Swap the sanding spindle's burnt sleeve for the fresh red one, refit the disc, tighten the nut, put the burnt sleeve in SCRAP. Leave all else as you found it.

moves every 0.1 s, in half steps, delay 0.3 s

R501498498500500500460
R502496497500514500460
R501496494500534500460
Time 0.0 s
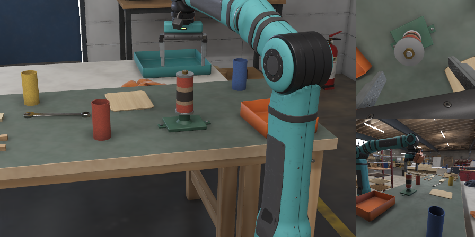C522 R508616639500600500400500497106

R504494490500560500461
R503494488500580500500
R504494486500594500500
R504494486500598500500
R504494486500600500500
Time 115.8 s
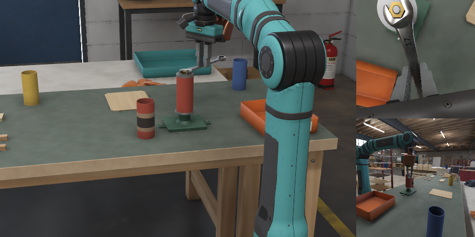C522 R524619651499600500423499564017

R522482537
R514462527501502498500
R497444517501508498500
R468444506500514500500
R439462504500516500500
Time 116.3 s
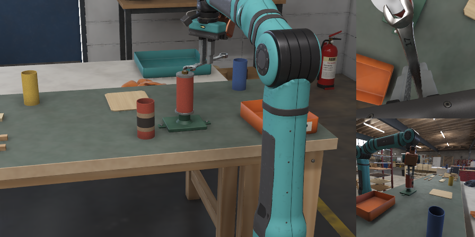C522 R527616658500600500423500564017

R406488503500520500500
R387502501500522500500
R377512494499522502500
R373516492499522502500
R374518488499522502500
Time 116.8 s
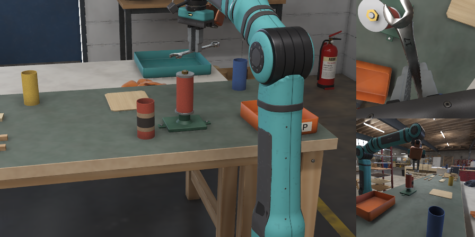C522 R512610659501600500432500573017

R374518488502524501500
R376520487502524501500
R376522487501522503500
R378526488499522502500
R379528487499522502500
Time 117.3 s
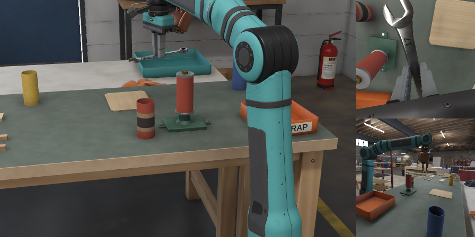C522 R481615657501600501448500585017

R379532487499524502500
R380536485499524502500
R381540488499524502500
R384544487500522500500
R386548486502522501500
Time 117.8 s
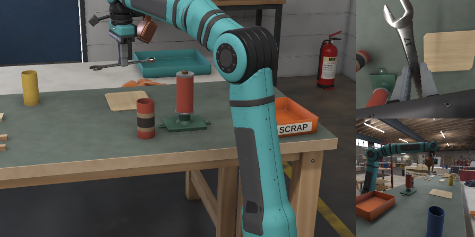C522 R453623655500600500464500593017

R388552487502522501500
R392560488501522503500
R396566490499524502500
R401574489499524502500
R408578490500522500500
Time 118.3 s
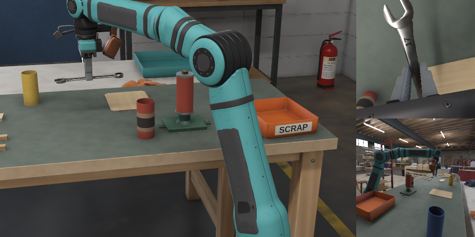C522 R429634652501600500479500598017

R422586489500522500500
R439588493500520500500
R464576494501514503500
R483556497501508503500
R498530496
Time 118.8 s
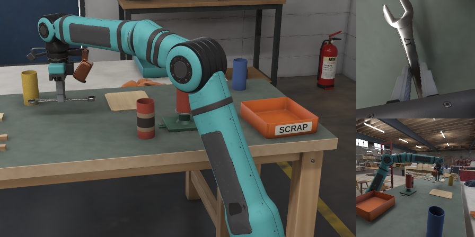C522 R409653650501600500497500600017

hold
hold
hold
R501498498500500500517
hold
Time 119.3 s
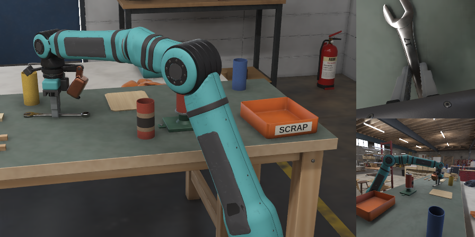C522 R407661650500600500501500600017

hold
R503496499
R504480498
R510452495500502500500
R523420486500506500536
R544398475500510500500
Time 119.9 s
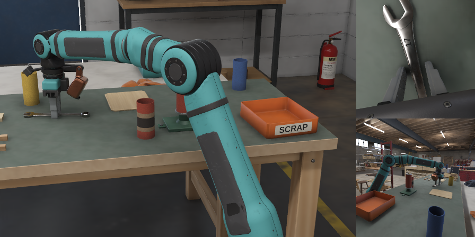C522 R407661650500600500501500600034

R565392463500512500500
R579398455500514500500
R593412449500514500500
R600428444500514500500
R609444441500514500500
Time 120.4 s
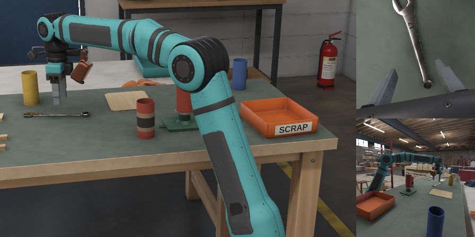C522 R417641645500600500508500600070

R614460437500514500500
R617476436500514500500
R620490435501514498500
R622498436499514497500
R622500436498514499500
